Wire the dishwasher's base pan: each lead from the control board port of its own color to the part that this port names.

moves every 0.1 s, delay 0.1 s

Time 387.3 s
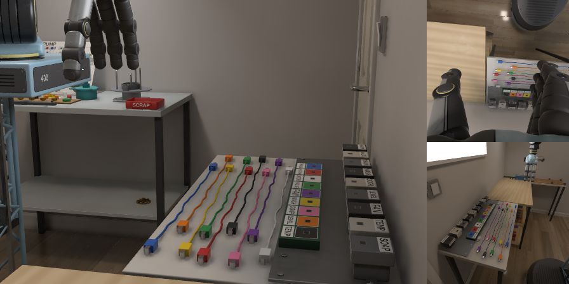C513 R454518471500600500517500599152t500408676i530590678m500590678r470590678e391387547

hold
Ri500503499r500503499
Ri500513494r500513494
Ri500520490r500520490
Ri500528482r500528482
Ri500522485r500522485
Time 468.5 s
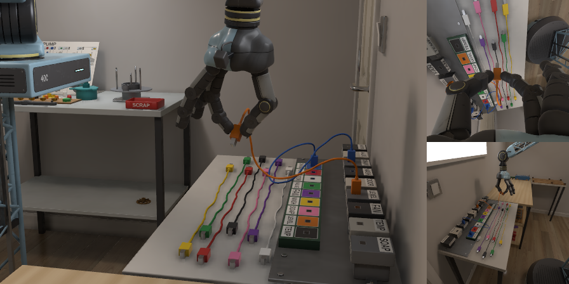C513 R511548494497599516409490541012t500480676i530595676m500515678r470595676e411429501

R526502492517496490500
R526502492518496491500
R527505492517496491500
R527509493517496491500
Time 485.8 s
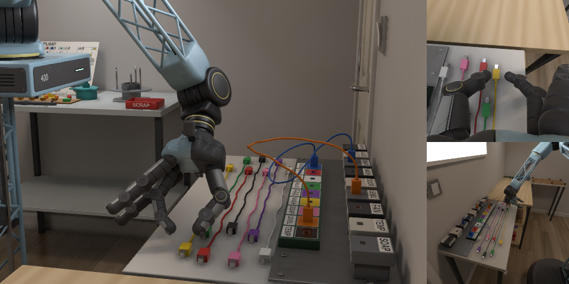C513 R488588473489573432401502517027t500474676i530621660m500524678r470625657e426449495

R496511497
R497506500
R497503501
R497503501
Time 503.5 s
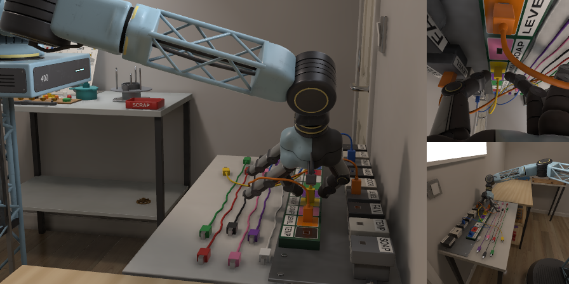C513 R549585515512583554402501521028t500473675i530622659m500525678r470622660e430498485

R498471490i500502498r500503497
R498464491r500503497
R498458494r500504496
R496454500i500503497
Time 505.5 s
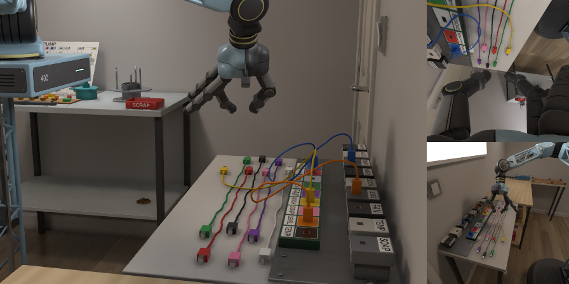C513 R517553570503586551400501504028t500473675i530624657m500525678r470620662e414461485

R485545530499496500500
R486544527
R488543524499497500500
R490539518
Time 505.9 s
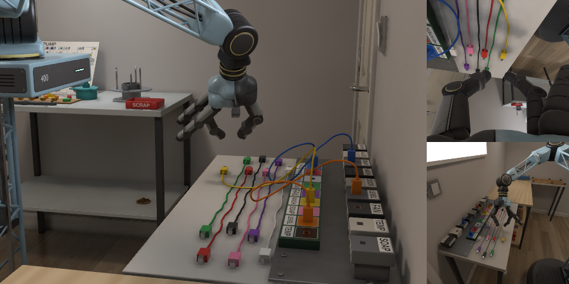C513 R511572581501586551400501499028t500473675i530624658m500525678r470625657e421467486

R493533512
R496524506
R498516502500499500500
R500508500
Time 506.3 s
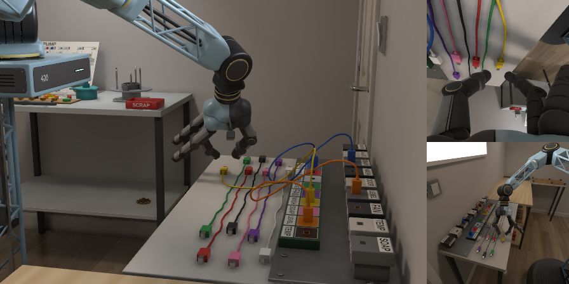C513 R508585586500586550400501498028t500473675i530624658m500525678r470625657e427473487

R500503499
hold
R500500500
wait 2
R498502501500504500500
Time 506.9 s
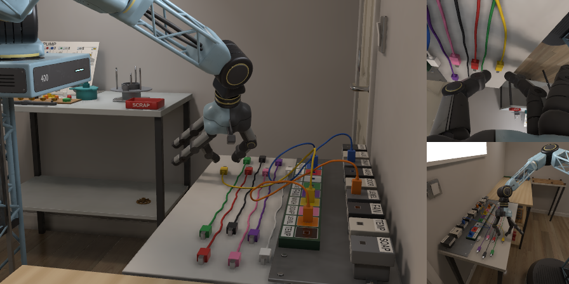C513 R508586586499586550400501497028t500473675i530624658m500525678r470625657e428475487

R497504503500508500500
R495508504500510500500
R496510504500510500500
R497512503500508500500
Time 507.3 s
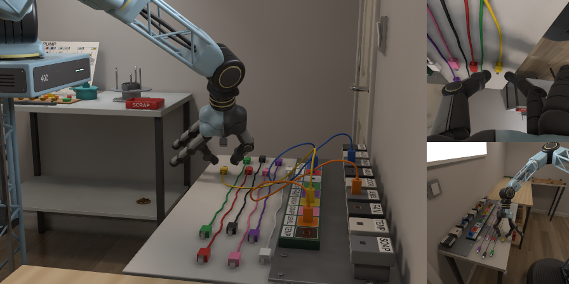C513 R507588587504586550400501506028t500473675i530624658m500525678r470625657e427472487

R498512501
R499510500
R500507500
R500505500
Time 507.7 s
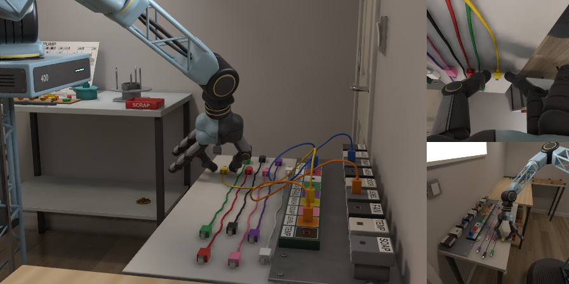C513 R507593587507586550401501513028t500473675i530624658m500525678r470625657e428472488

R500504500
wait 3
Rt500499501
hold
hold
Rt500502501i500501499m500496500
Rt500504500m500495500
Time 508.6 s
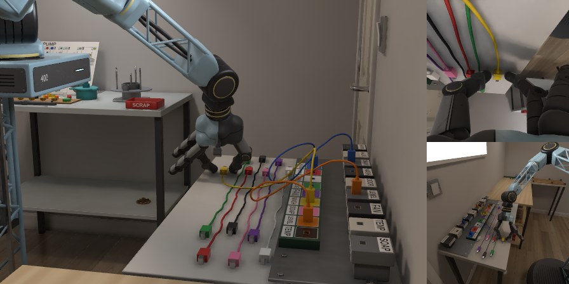C513 R507594587508586550401502513028t500474676i530624658m500525678r470625657e428472488

Rt500505500m500495500
Rt500505500m500495500
Rt500505500m500495500
Rt500506500m500495500
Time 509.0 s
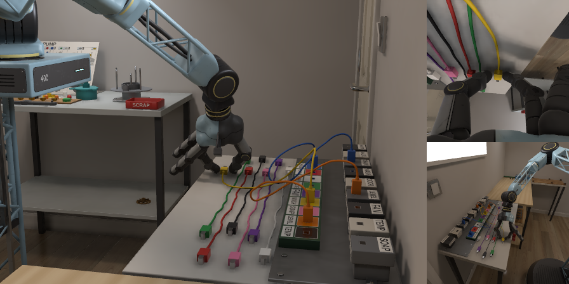C513 R507593587508586550401502513020t500476676i530623659m500519678r470625657e428472488

Rt500506500m500495500
Rt500506500m500498500
Rt500504498i500501499m500495498
Rt500509496i500498501m500488494r500496503
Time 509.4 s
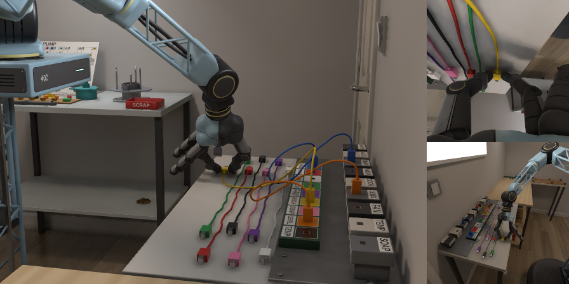C513 R507593587509586550401502513015t500478677i530623659m500516679r470625657e428472488

Rt500513494i500494505m500481491r500492506
Rt500514495i500492506r500492507
R499501501i500493505r500492506
R499498501i500495503r500492506
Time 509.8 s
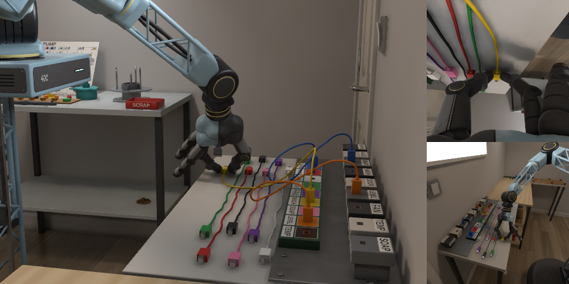C513 R507594587508586550401502513012t500479676i530613667m500514677r470618663e428472488

R501490500498500501500i500499501r500491506
R505480499496500501500t500511496i500501499m500485494
R511469498493500502500t500507498m500491497r500501499
R517461496490501502500t500506498m500493498
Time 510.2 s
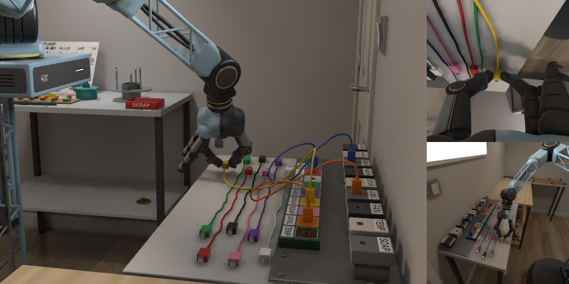C513 R508588587507588546401501513012t500479676i530606672m500515677r470603673e429467489

R522455494486501502500i500503498m500491497
R525451494484501503500
R528454493482501503500
R533458491481501503500t500508497m500489495
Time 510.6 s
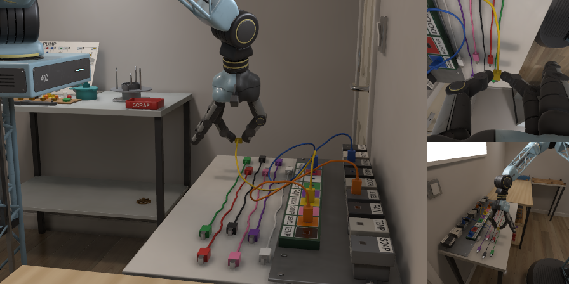C513 R517569584505596528401501515013t500479676i530604673m500515678r470602674e434446502

R537465491481501503500t500509497m500487495
R542472490481501503500t500510496m500485494
R545477488480501503500t500511496m500484493
R546480487479501502500t500513495m500482492
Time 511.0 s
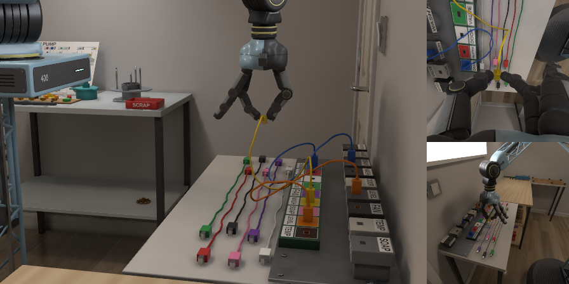C513 R533556580501600502401501516013t500479676i530604673m500515678r470602674e445432520

R544483487479501502500e537499546
R539487487479501503500e536505543
R533492485479501503500e534507542
R528496484478501502500e531508540
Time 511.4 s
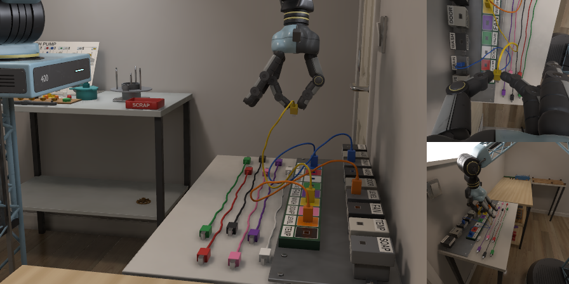C513 R548549575497597478401501517012t500479676i530604673m500515678r470602674e460431539

R523499483478501502500
R521502482479501502500
R520504482479501503500
R519504482479501503500
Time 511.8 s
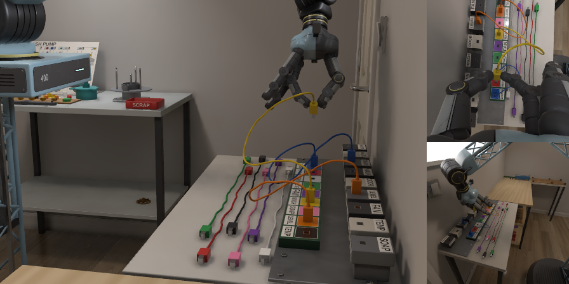C513 R559547567493585448402503518012t500479676i530604673m500515678r470602674e471435554

R520507482479501503500
R522514482479501502500
R524524482480501502500
R526533483482500502500
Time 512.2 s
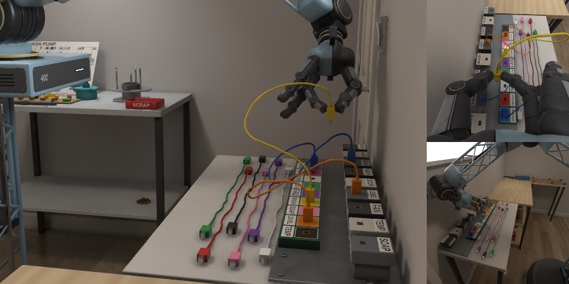C513 R568550559488567427402504519012t500479676i530604673m500515678r470602674e482446567

R524537484485500502500
R519538487488500502500
R513534491492500501500
R507528495
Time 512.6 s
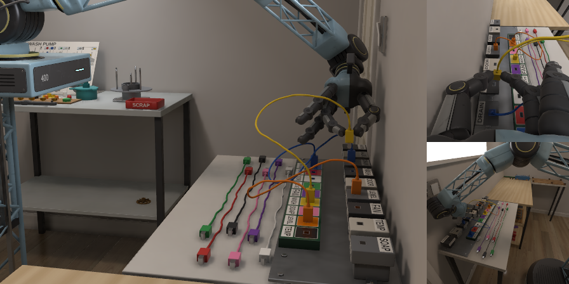C513 R577564553485553416402505520012t500479676i530604673m500515678r470602674e492466578

R502520497498499500500
R499513498t500510496m500485494
R500507499t500507498i500503498m500490497r500505497
Rt500506498m500492497
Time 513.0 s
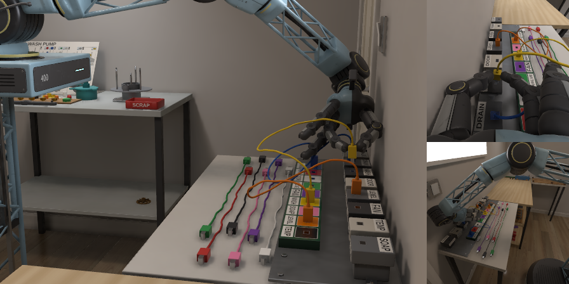C513 R578571553486550415402505520012t500479676i530604673m500515678r470602674e495475580

Rr500506496
hold
Ri500504497
hold
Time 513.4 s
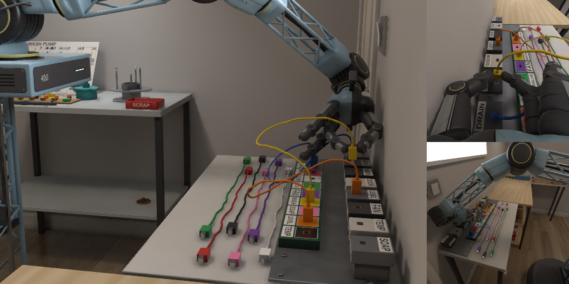C513 R579571553486550415402505519013t500479676i530604673m500516678r470605672e495475580

hold
hold
hold
hold
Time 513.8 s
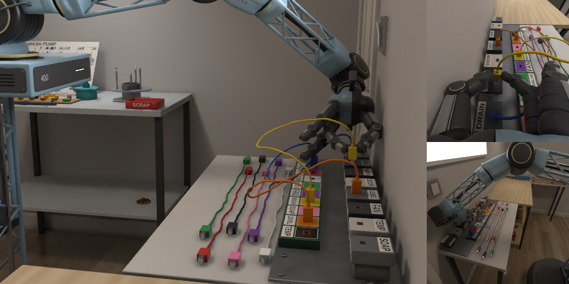C513 R579571552486550415402505519013t500479676i530603673m500516678r470604673e495475580

R499502501
R499504501499499501500
R500507501
R500508501498499501500
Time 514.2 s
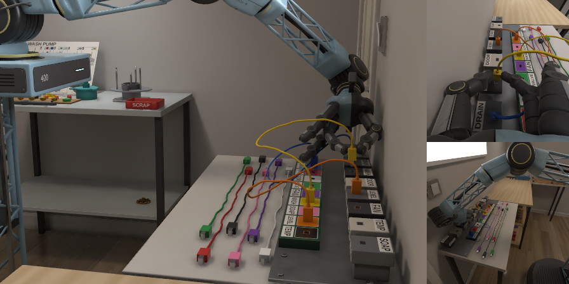C513 R578572553486550414402505519013t500479676i530603673m500516678r470604673e495476580

R500507500499499501500
R499506499
R499503497
R499502498
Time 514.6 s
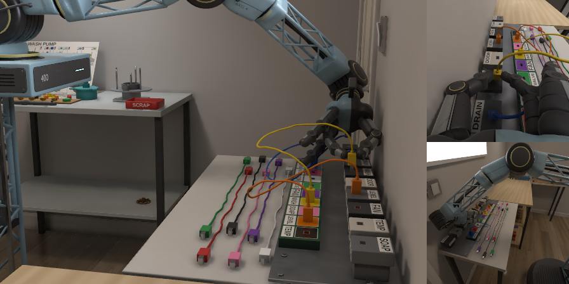C513 R578575553486548414402504518013t500479676i530603673m500516678r470604673e496478581

R500501499
R500501500
Rm500490497
Rm500491497
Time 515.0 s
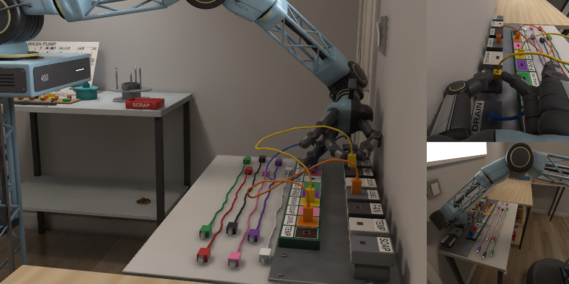C513 R578575552486548414402504517013t500479676i530603673m500515678r470604673e496479581

hold
hold
R500501499
hold
R500502499
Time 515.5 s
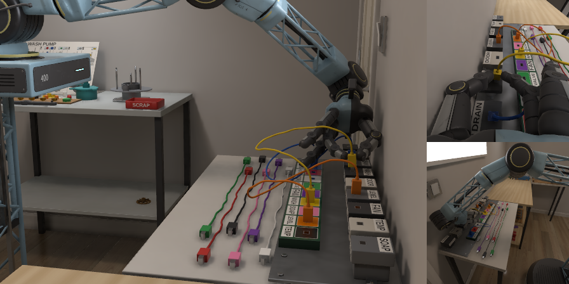C513 R578575552487548414402504517013t500479676i530603673m500515678r470604673e496479581

Rt500507498m500489496
R500502499t500509497m500487495
Rt500510497i500505497m500485494
R499502499t500511496m500483493
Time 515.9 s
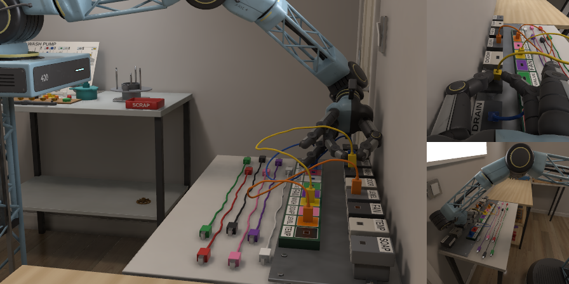C513 R578576552487548414402504517013t500479676i530603673m500515678r470604673e496479581

Rt500512496m500481492
Rt500512495
hold
hold
R501502499t500517493m500473487
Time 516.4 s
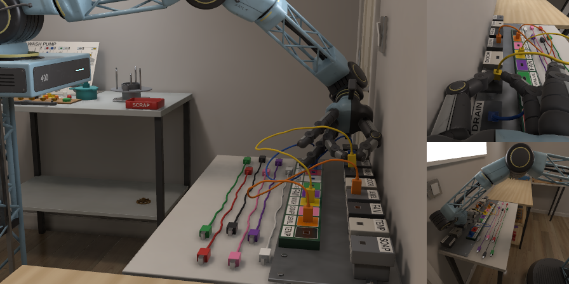C513 R578576552487548413402504517012t500480675i530608671m500515678r470604673e496479581

Rt500518492m500472486
R502504499m500471486
R501506499
R501506498
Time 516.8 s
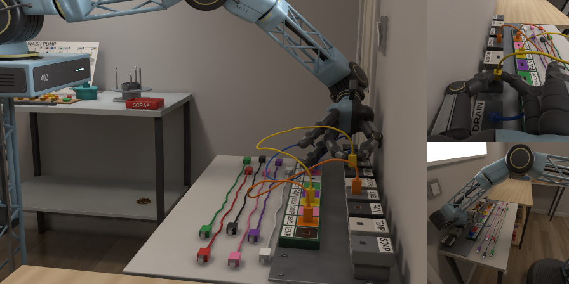C513 R579576552486548414402504518011t500480675i530608671m500515678r470604673e496480581

R500506498
R500505498
hold
hold
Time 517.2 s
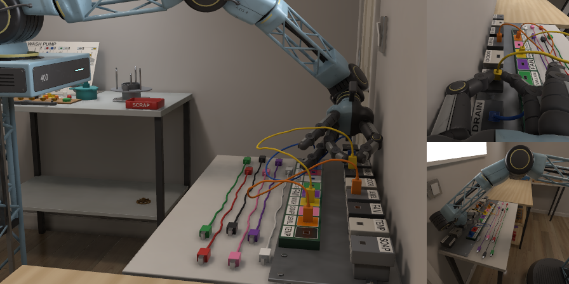C513 R579577552487548413402504517011t500481675i530608671m500515678r470604673e496481582

hold
hold
R500503498
R501502498
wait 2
R500504497
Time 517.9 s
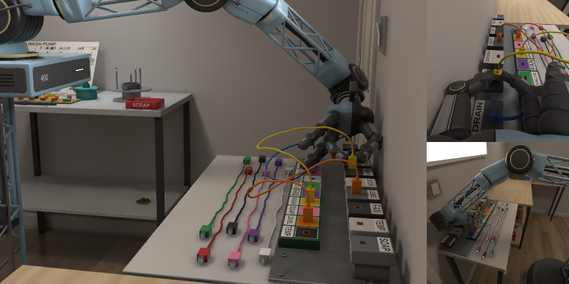C513 R579577552487548413402504517011t500481675i530608671m500515678r470604673e496481582

R500506497
R500507497
R500507497
R500507497
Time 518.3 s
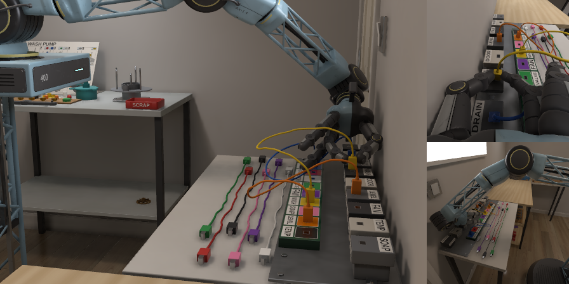C513 R579577552487548413402504517011t500481675i530608671m500515678r470604673e496481582

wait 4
R500505497
R500504498
R500502499
R500501500
hold
hold
